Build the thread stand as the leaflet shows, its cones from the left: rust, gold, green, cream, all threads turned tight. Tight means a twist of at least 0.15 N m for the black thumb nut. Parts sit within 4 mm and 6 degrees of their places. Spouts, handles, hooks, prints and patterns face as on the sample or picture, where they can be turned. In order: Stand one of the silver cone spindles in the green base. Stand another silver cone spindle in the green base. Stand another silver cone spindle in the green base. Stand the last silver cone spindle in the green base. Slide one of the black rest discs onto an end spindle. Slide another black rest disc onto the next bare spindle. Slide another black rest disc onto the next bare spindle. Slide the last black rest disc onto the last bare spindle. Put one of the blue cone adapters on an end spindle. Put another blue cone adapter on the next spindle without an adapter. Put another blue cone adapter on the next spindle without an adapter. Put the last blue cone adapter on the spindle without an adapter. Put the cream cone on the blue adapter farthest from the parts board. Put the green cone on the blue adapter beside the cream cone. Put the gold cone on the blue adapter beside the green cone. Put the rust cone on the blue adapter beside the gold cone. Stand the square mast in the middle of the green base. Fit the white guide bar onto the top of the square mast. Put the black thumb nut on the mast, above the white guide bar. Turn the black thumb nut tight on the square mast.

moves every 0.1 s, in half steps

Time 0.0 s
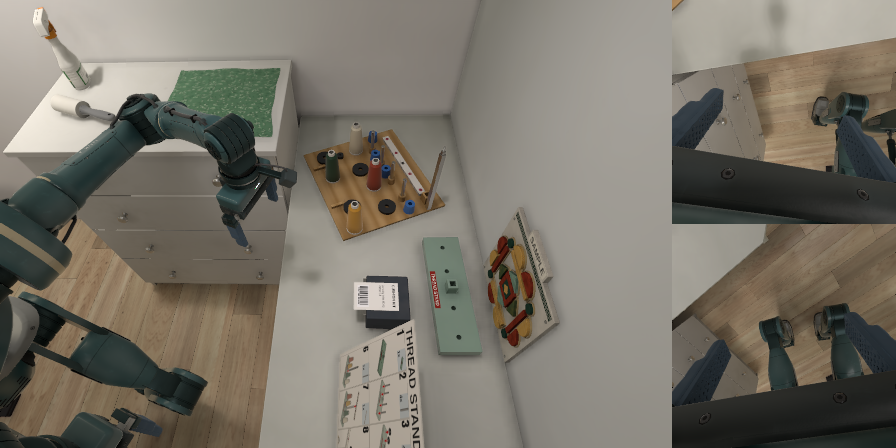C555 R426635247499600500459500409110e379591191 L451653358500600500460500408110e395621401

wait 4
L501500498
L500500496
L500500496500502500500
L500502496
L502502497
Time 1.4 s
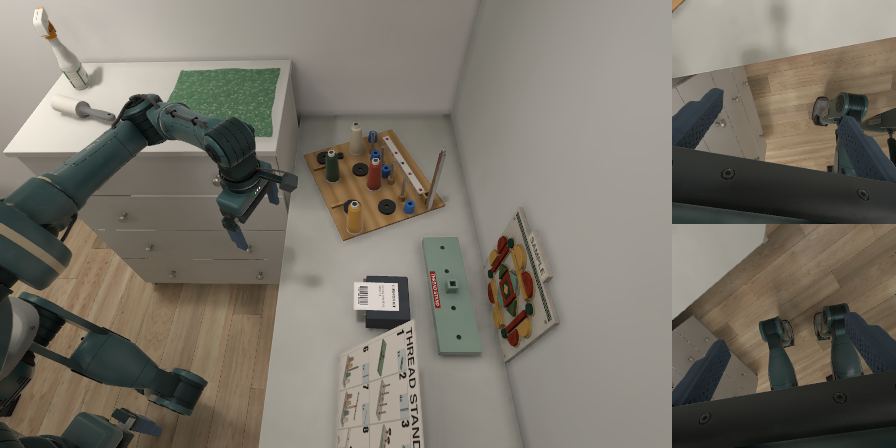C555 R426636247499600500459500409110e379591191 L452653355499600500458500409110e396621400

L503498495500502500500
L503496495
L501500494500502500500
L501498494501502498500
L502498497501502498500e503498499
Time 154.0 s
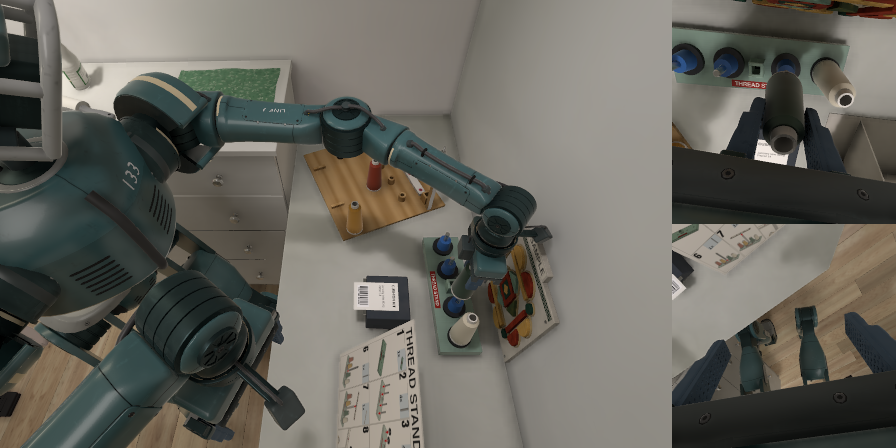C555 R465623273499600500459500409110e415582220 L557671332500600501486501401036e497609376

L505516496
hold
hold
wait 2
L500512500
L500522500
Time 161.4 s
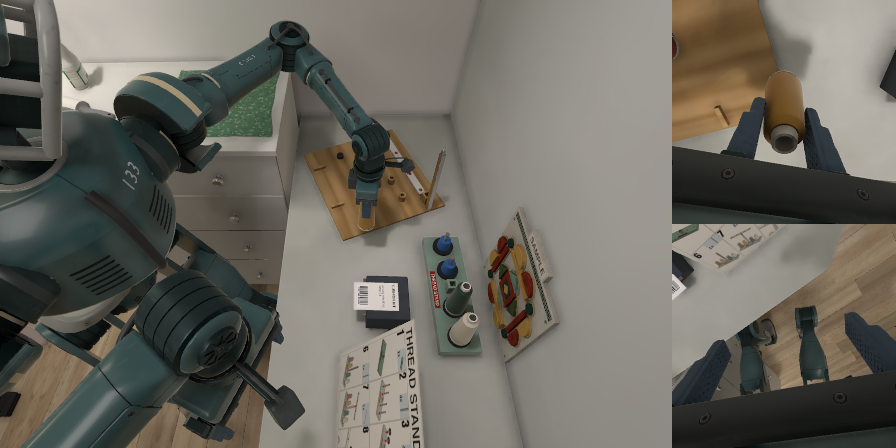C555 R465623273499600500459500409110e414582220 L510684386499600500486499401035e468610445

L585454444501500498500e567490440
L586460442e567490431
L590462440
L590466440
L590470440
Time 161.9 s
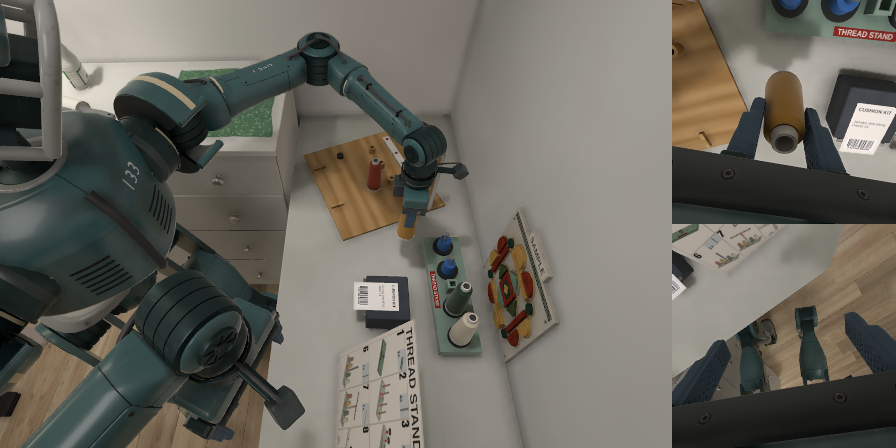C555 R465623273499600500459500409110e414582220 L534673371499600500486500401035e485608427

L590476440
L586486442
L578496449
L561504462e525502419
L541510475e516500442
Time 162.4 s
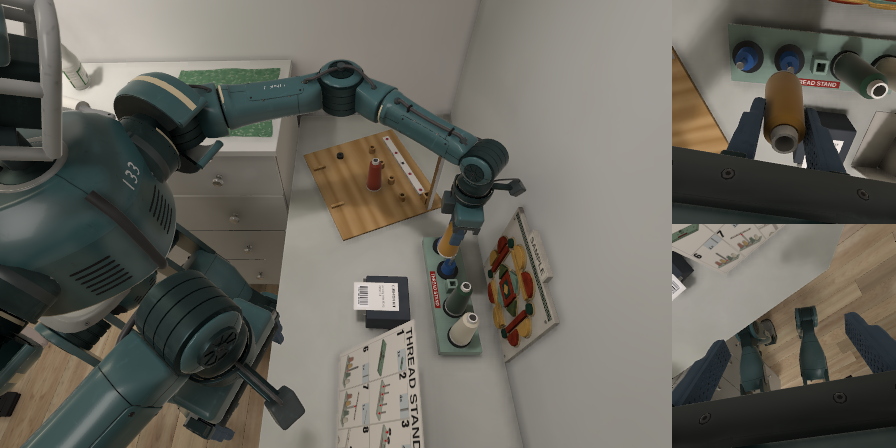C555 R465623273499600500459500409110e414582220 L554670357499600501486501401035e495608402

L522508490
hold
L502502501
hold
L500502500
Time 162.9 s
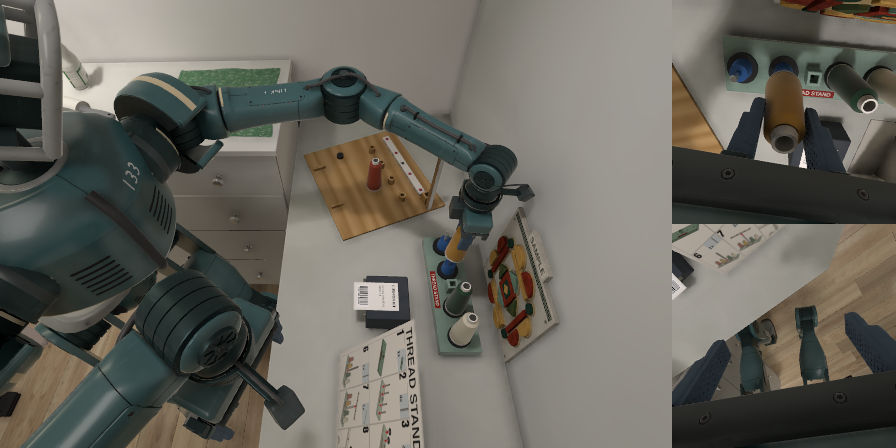C555 R465623273499600500459500409110e414582220 L557672356500600501486501401035e496609398

L500512500
L500524500501500503500
L500526500
L500520500
L499520502
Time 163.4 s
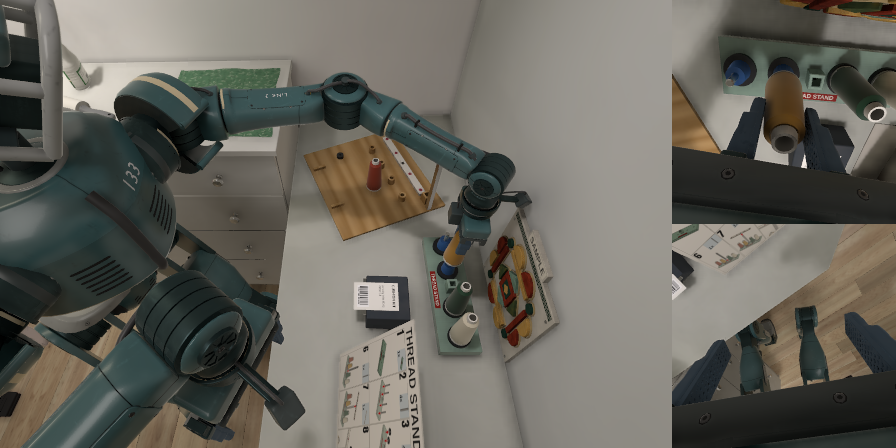C555 R465623273499600500459500409110e414582220 L557677356499600501486501401035e496611397

L500524500
L500538500
L500550500
L500548500
L501536498
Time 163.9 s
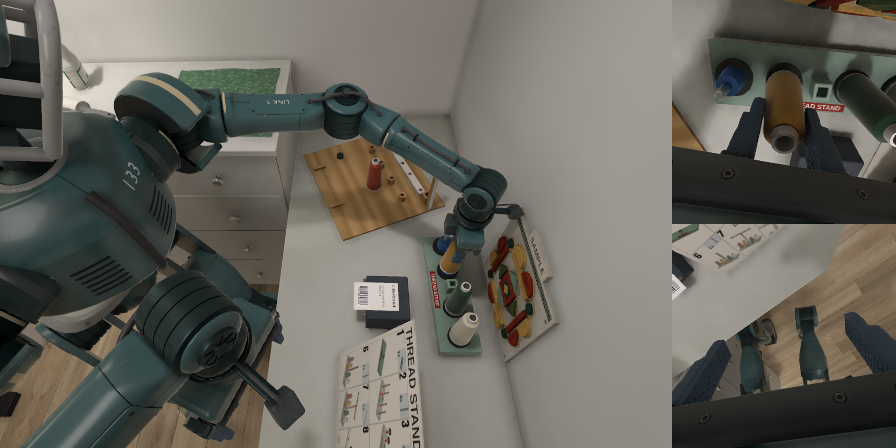C555 R465623273499600500459500409110e414582220 L557687356499600501486501401035e496616395

L500524500
L499516502
hold
L500504500
L500504500500500500500
hold
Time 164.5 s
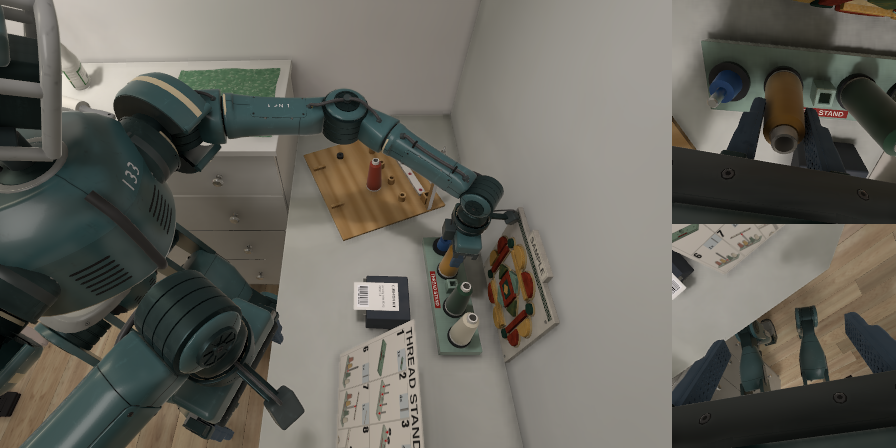C555 R465623273499600500459500409110e414582220 L557690356499600501486501401035e496618395

L500504500500500500514
L500502500
L500500500
L500496500
L500494500
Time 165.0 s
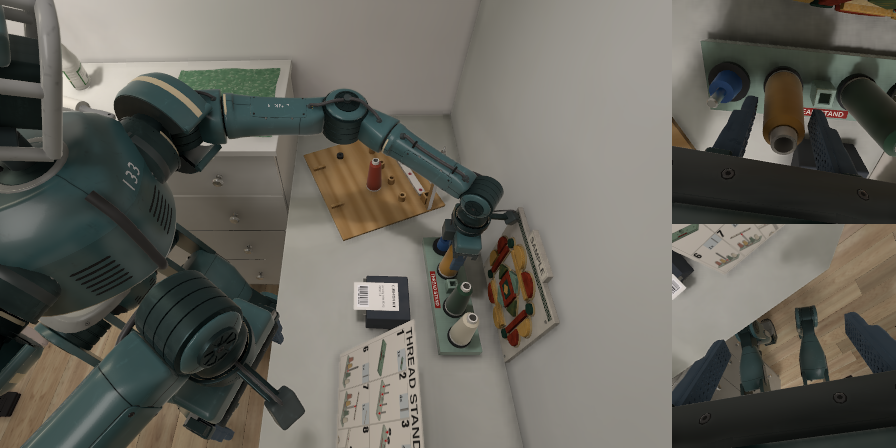C555 R465623273499600500458500409110e414582220 L557690356499600501486501401049e496618395

L500480500
L502462501
L502442501
L498434503e501462514
L489436519
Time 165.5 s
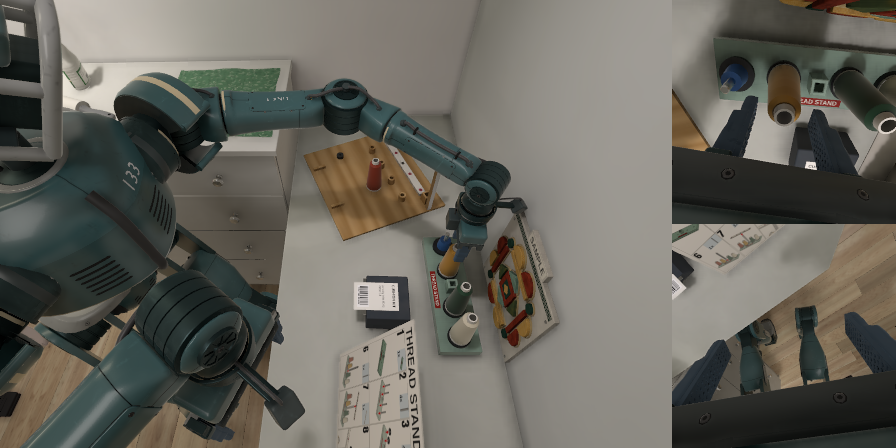C555 R465623273499600500458500409110e414582220 L557679356499600501486501401049e496613397

L477444542
L464456567
L454466584500500500506
L449478593
L449486595
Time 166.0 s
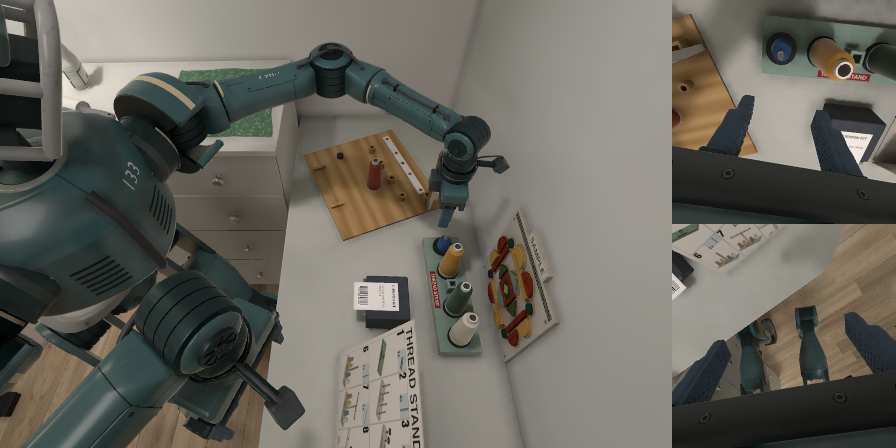C555 R465623273499600500459500409110e414582220 L547668373500600501486501401055e489607419

L449492595
L447496594
L446502596
L448506597
L448510597
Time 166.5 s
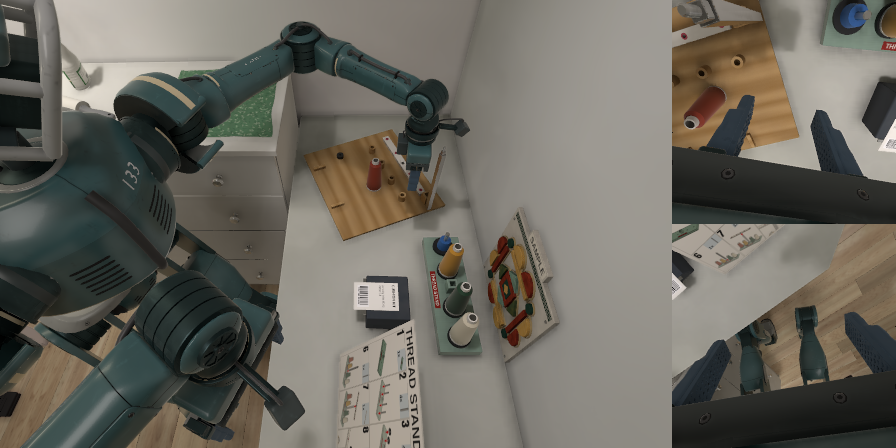C555 R465623273499600500458500409110e414582220 L534667399500600501486501401055e472608441

L447514594
L449522593
L450528591
L456534581
L463540569
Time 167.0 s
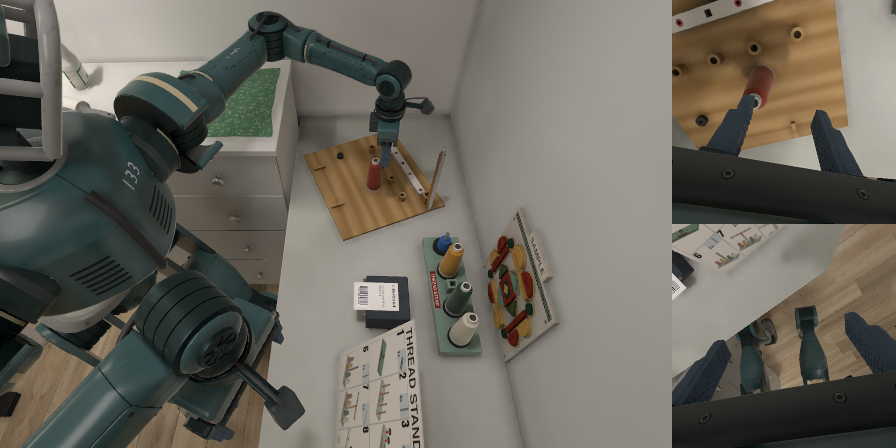C555 R465623273499600500459500409110e414582220 L520673422499600500486500401055e453609454

L474538550
L483532532
L492518514
hold
hold
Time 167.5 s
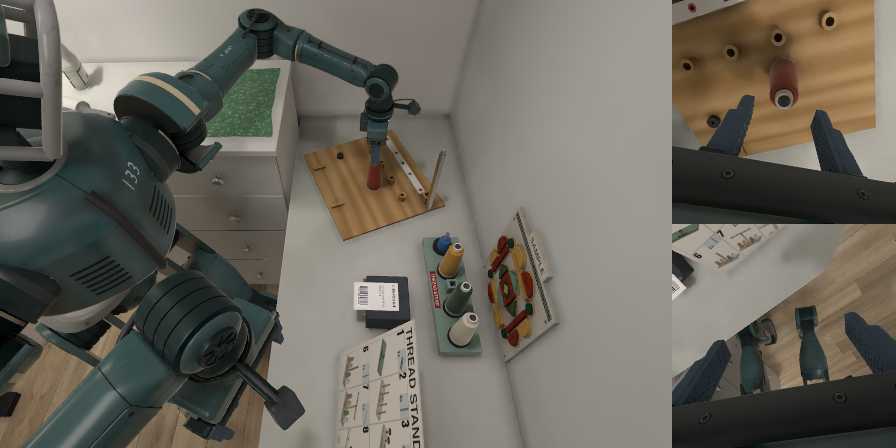C555 R465623273499600500458500409110e414582220 L516680430499600501486500401055e448608456

hold
L503516499501500498500
L503534499
L502552501
L500560500
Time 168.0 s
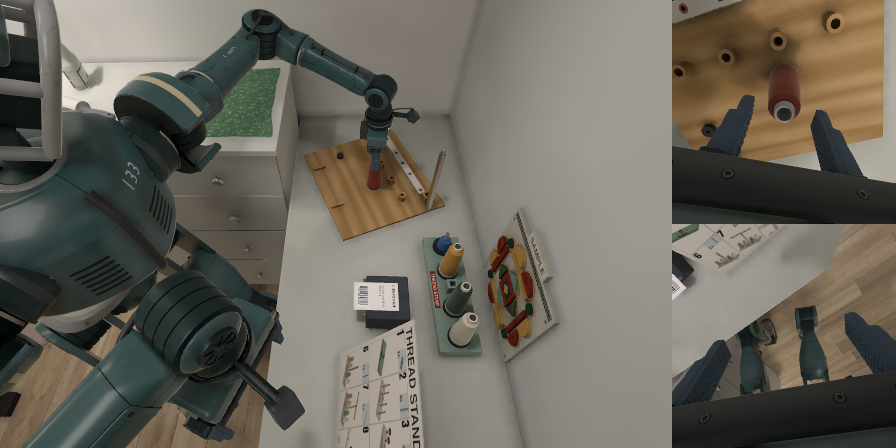C555 R465623273499600500459500409110e414582220 L516688430500600501486501401055e450609456

L500554500
L500542500
L500528500
L500518500
L500508500
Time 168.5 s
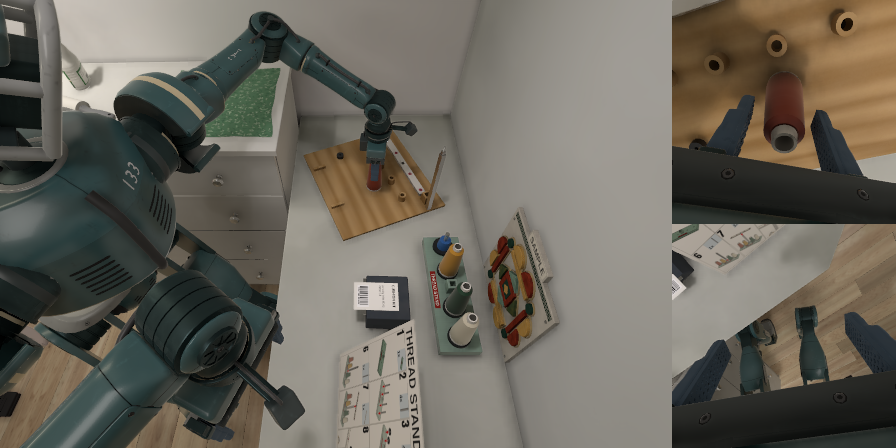C555 R465623273499600500459500409110e414582220 L516696430500600501486501401055e453610454

hold
hold
L500500500500500500476
hold
hold
hold
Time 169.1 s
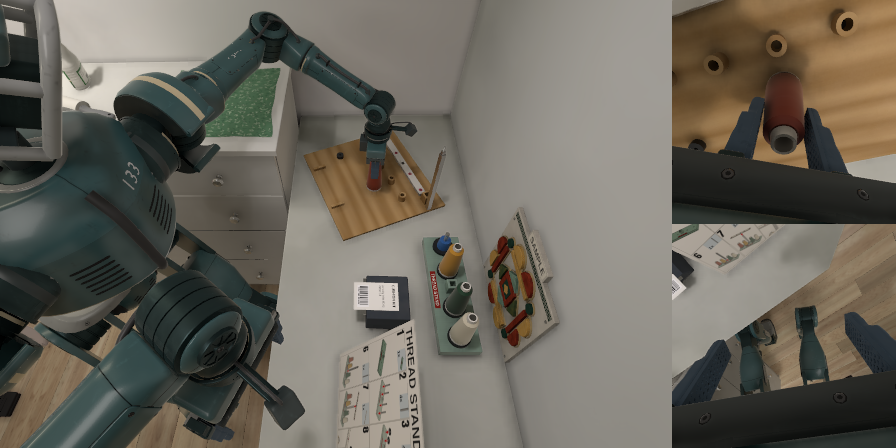C555 R465623273499600500459500409110e414582220 L516697430500600501486501401037e453610454

hold
hold
L501492498
L502474497
L511454486
L522442467
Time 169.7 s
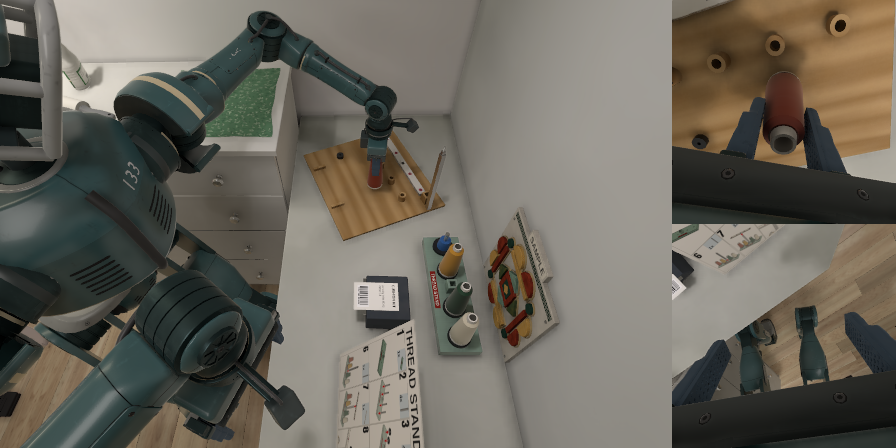C555 R465623273499600500459500409110e414582220 L517692429500600501486501401036e452609455

L537438447
L547440435
Re500500500 L553444427e558494465
L554448423
L557450422
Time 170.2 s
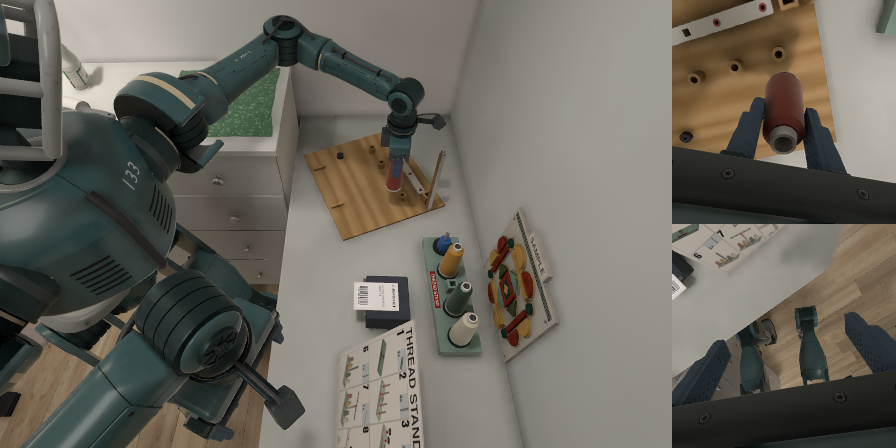C555 R465623273499600500459500409110e415582220 L530676412500600501486501401036e465608447

L556456419
L559458419
L560462417
L559470414
L560480412
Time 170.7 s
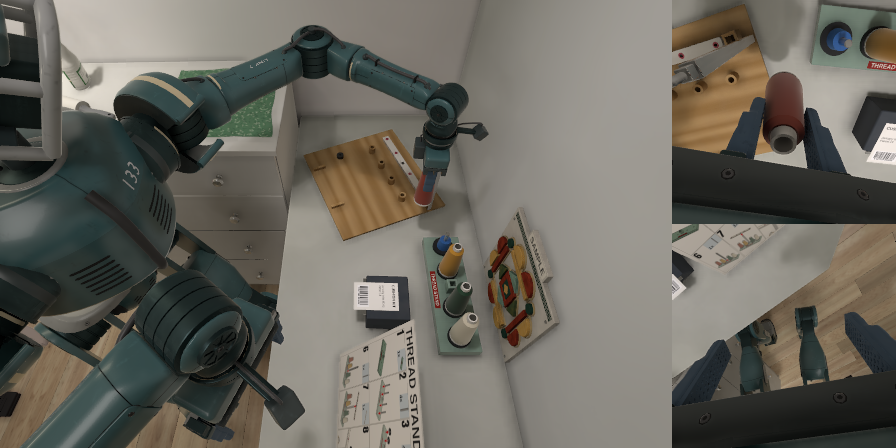C555 R465623273499600500459500409110e415582220 L545666390500600501486501401036e482606430

L557496418e553492413
L551514428
L540524445
L526532464
L516524482
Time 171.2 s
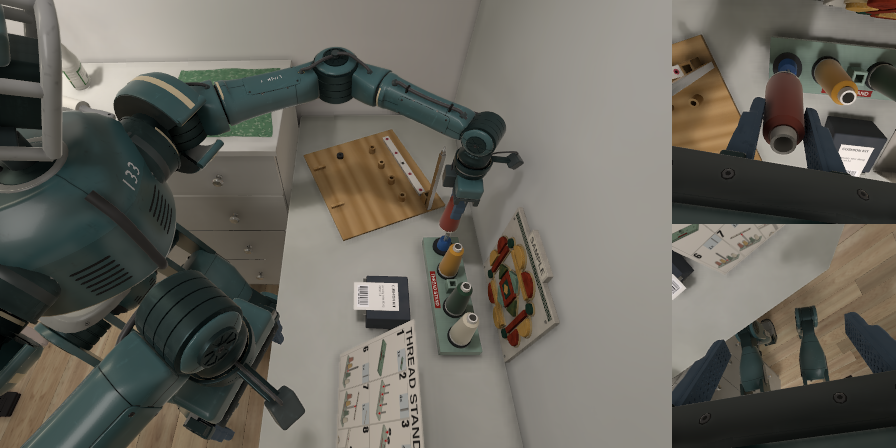C555 R465623273499600500459500409110e415582220 L557670373500600501486501401036e492607411

L506512494
L501502498
hold
hold
L499512502
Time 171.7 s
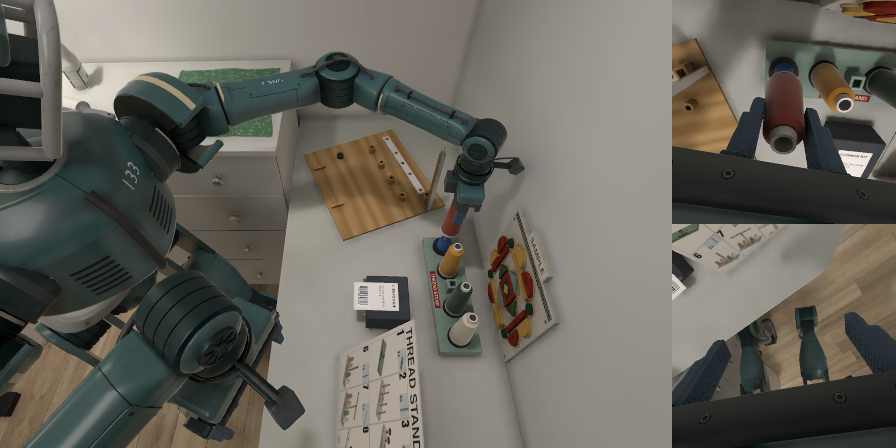C555 R465623273499600500459500409110e415582220 L557672372500600501486501401036e493608410

L497524501
L497526501
L500520500
L500520500
L500526500
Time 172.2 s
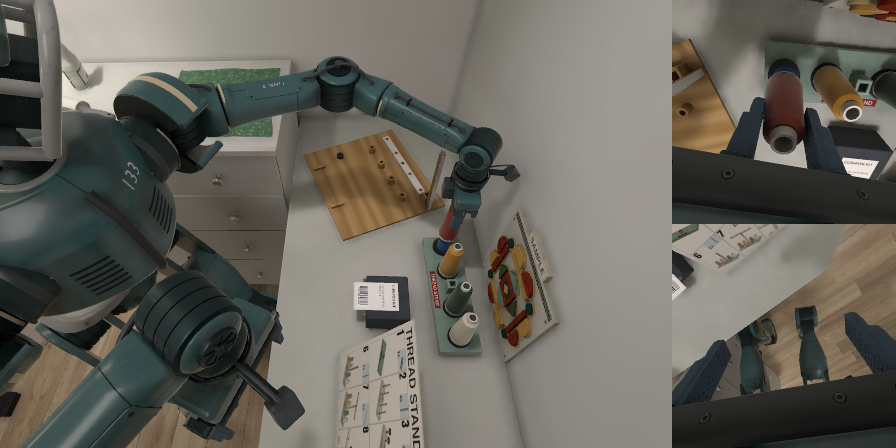C555 R465623273499600500458500409110e414582220 L557677373500600501486501401036e493611409

L500540500
L500548500
L500548500
L500536500
L500524500
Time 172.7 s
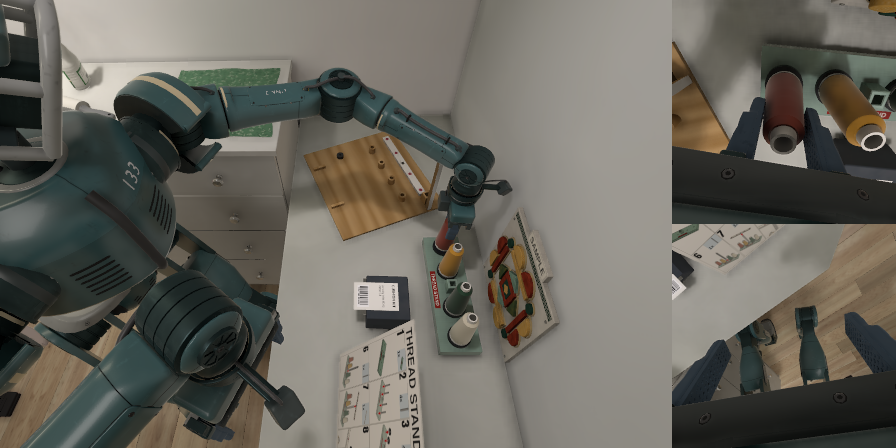C555 R465623273499600500458500409110e414582220 L557688373500600501486501401036e493616408

L500516500
hold
hold
hold
L500502500500500500513
L500500500
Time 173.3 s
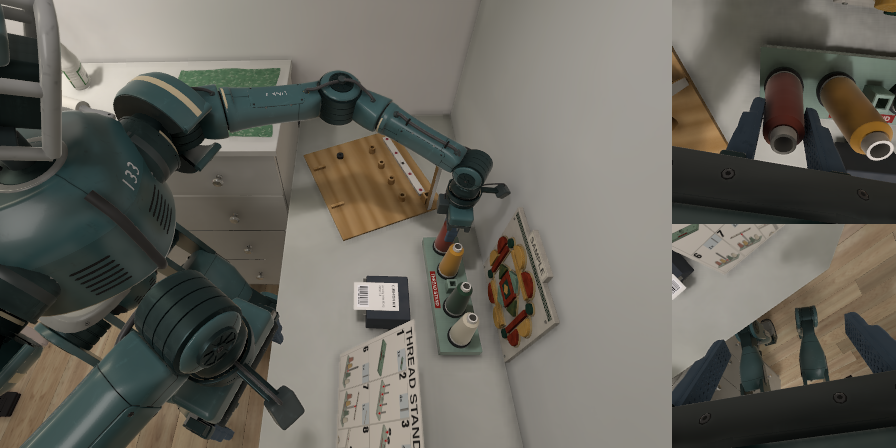C555 R465623273499600500459500409110e414582220 L557690373500600501486502401038e493617407

hold
L500494500
L502480501e501486503
L502464501e498476508
L500442500500498500500e498472511
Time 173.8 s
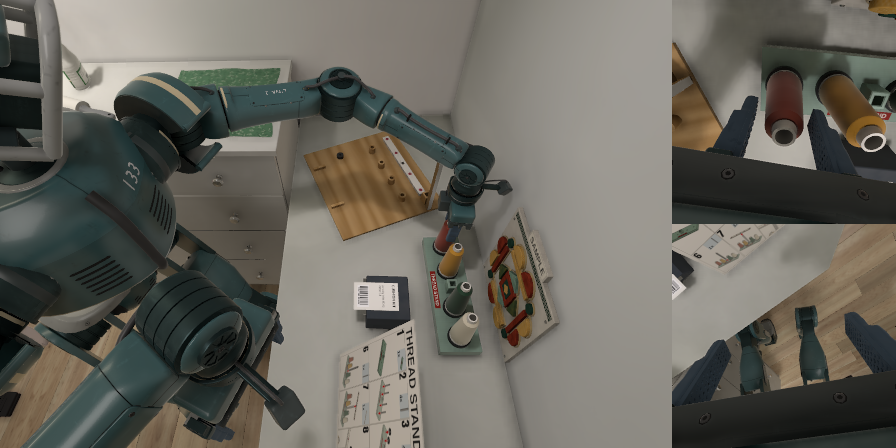C555 R465623273499600500458500409110e414582220 L557686373500600502486502401049e493614408

L499422502500496500500e500464512
L498408511500488500500
L496402521500478500481
L495410535500470500500
L495420546499466502500
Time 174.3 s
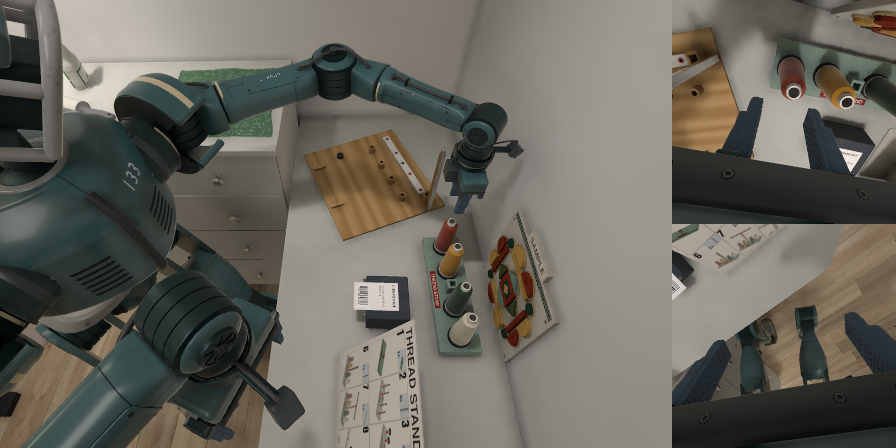C555 R465623273499600500459500409110e414583220 L557664377501600501501501400036e491605413

L495432558499466502500
L494442564500466500500
L493452573500466500500
L491458581500466500500e478482540
L491474584501470503500
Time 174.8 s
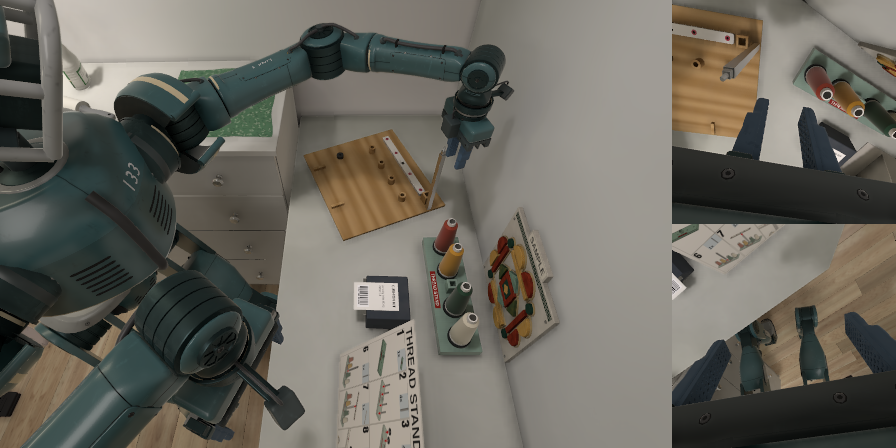C555 R465623273499600500459500409110e414582220 L555649395500600501532501405030e486600423

L493488577500476500500
L494504560500482500500
L497510540500490500500
L498510520502496501500
hold
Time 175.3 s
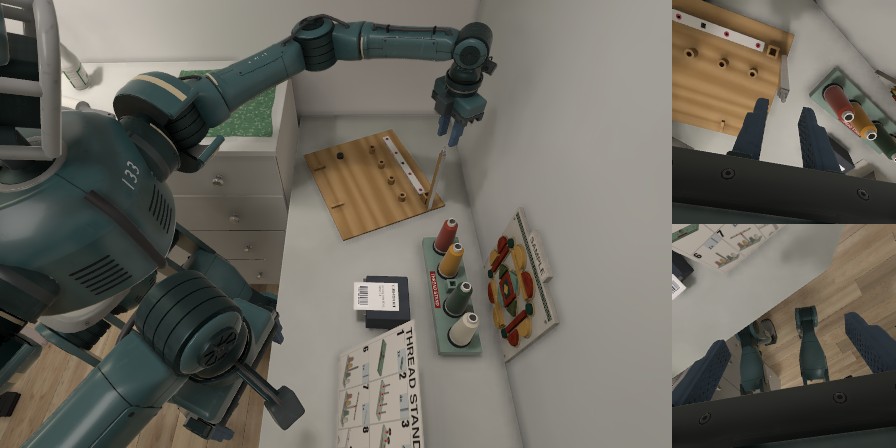C555 R465623273499600500458500409110e414582220 L554648408500600501545501411030e482600429

hold
hold
L500508500500504500500
L500514500500510500500
L500518500500516500500
L501518498498518499500
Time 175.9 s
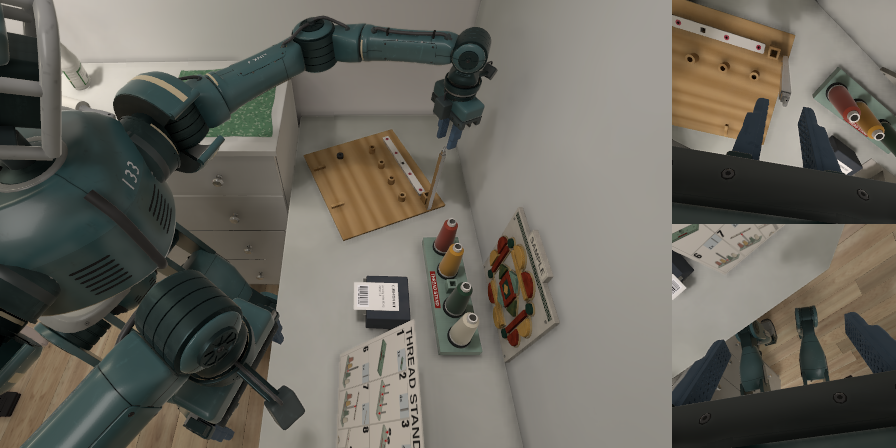C555 R465623273499600500459500409110e414582220 L554651408500600502539502408030e482601430

L501526498498514499500
L500536500500508500500
L500550500
L502556501
L502550501
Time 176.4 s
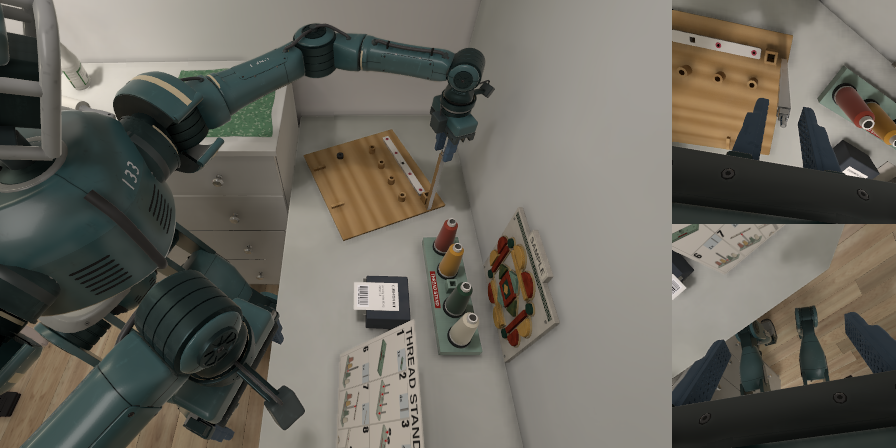C555 R465623273499600500459500409110e414582220 L554661408500600501532501405030e482605430

L500538500
L498526499
L500516500
L499508502
hold
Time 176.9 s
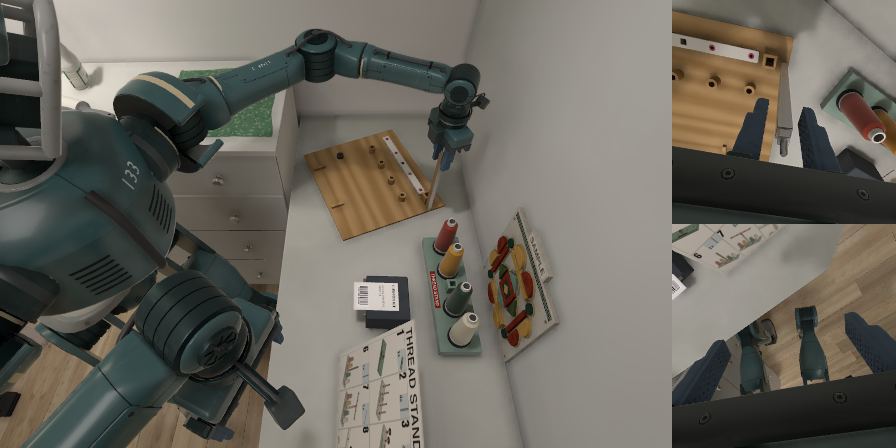C555 R465623273499600500459500409110e414582220 L554668408500600501532501405030e482607430

L500500500
L500500500500500500477
hold
L500500500
hold
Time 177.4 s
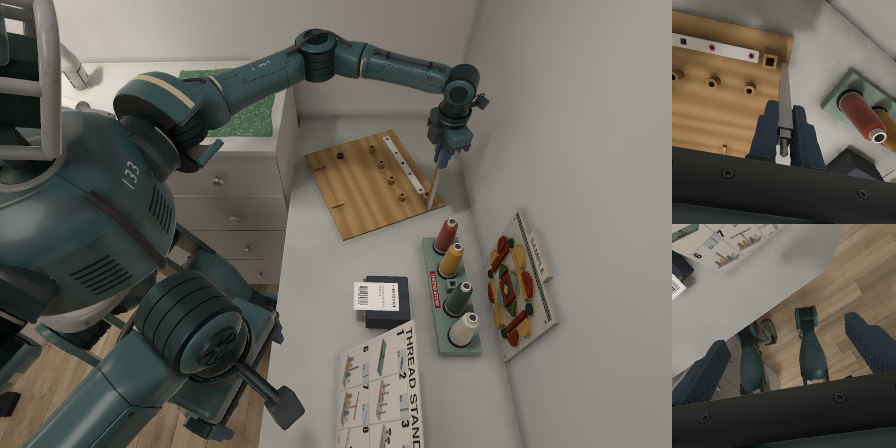C555 R465623273499600500459500409110e414582220 L553668408500600501532501405012e482607430

hold
hold
L500496500
L500482500e501488498
L500460500e500480500
L500432496500502500500
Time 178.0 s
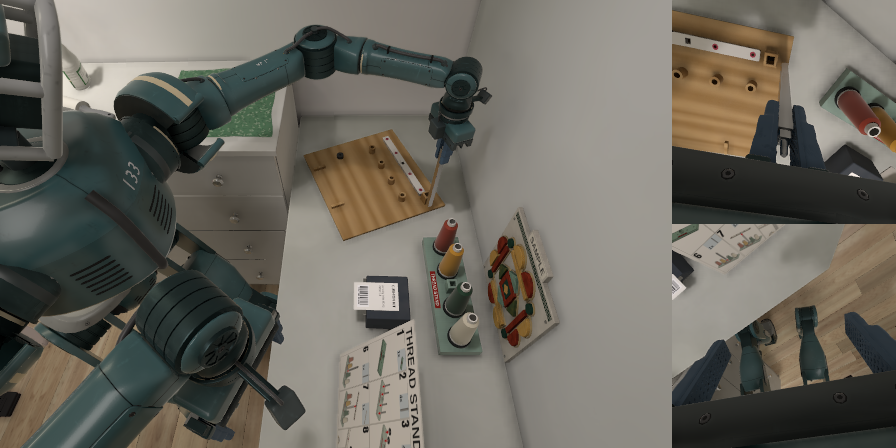C555 R465623273499600500459500409110e415582220 L554663408500600501532501405012e482605430

L502414489500504500500
L503406472500506500500
L506406452500508500500
L507412434500510500500
L507422423500512500500
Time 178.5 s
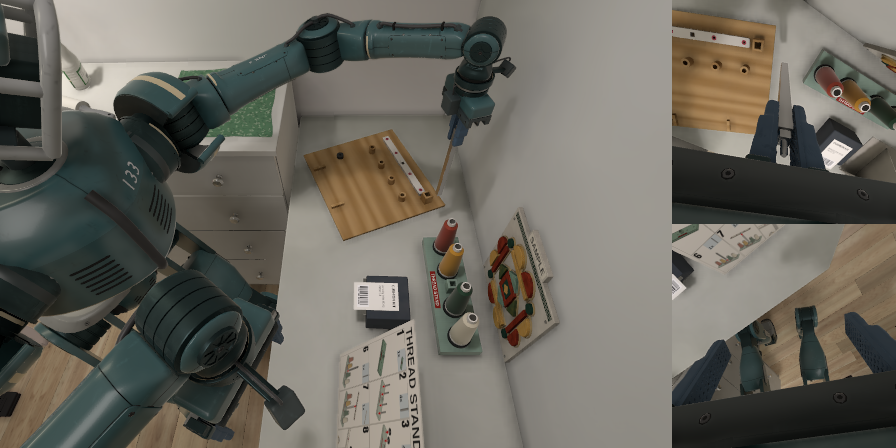C555 R465623273499600500459500409110e415582220 L555639397499600501526501403012e485598424

L509434412500514500500e526464438
L510442406500514500500e523466432
L511450401498514499500e524468426
L510458399498514499500
L511468397501514498500
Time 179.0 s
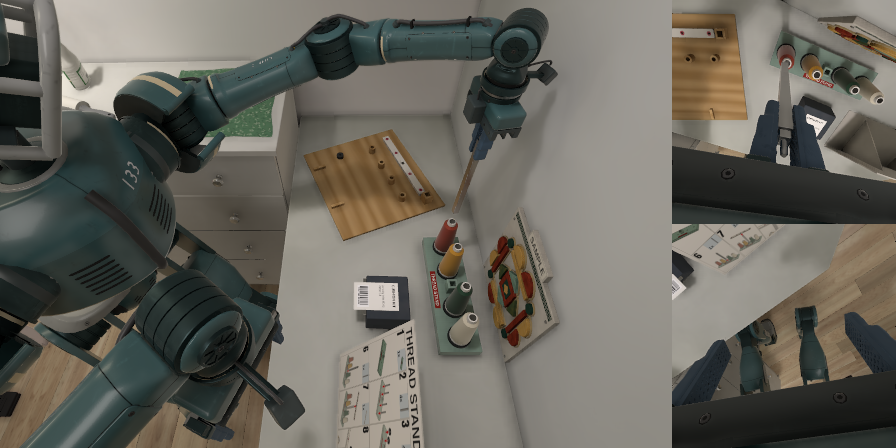C555 R465623273499600500459500409110e415582220 L558626372500600501513501401012e492589405

L510480394501514498500
L510500394500514500500
L511520397500512500500
L510550415500510500500
L508574437500510500500
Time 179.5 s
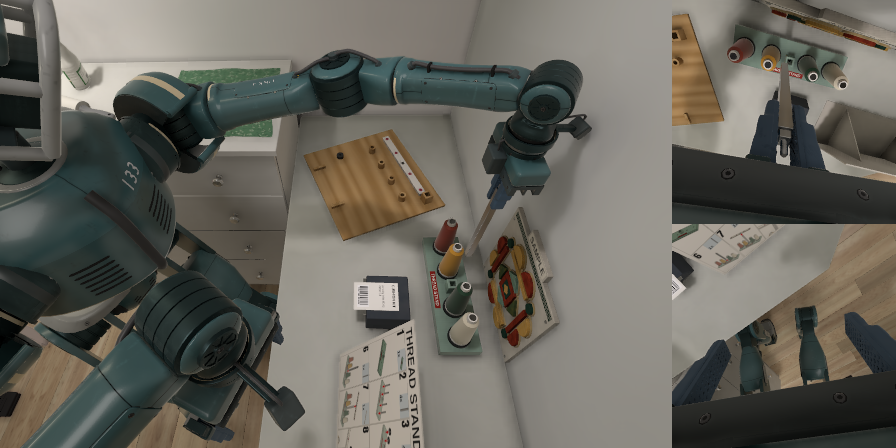C555 R465623273499600500459500409110e414582220 L560632346500600501502501400012e495590381

L504586467
L501584487e504536516
L500568500e504524521
L499548502500502500500e503520514
L500522500
